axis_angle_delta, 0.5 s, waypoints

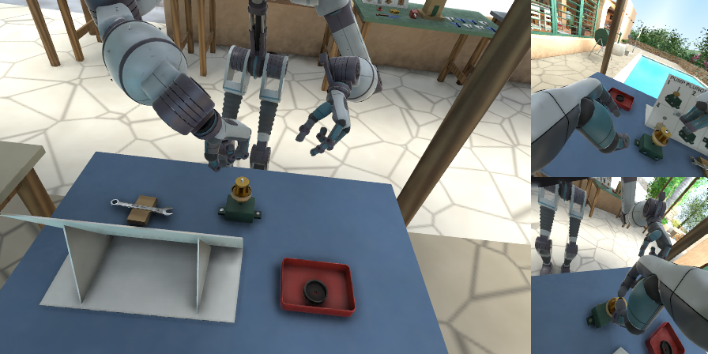R 718 134 184, 0 1 -100, -82 58 1, 0, tips 24 43 134, 27 70 136, 9 55 81. L 570 316 197, 54 -54 -64, -71 -71 -1, 26, tips 22 -26 153, 22 -90 155, 9 -54 92. Camera 1274 306 716, -71 -10 -69, -23 97 10

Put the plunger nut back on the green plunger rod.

right position: -0.6 3.7 -2.2; rotation: -0.02 -0.01 1.00 14.4; gripper: 0.0; thumb: 0.1 0.4 -0.2; index: 0.0 -0.3 -0.1; middle: 0.0 0.0 0.0
left position: 0.0 0.0 0.0; rotation: -0.22 0.97 -0.11 0.1; gripper: 2.6; thumb: 0.0 0.0 0.0; index: 0.0 0.0 0.0; middle: 0.0 0.0 -0.1
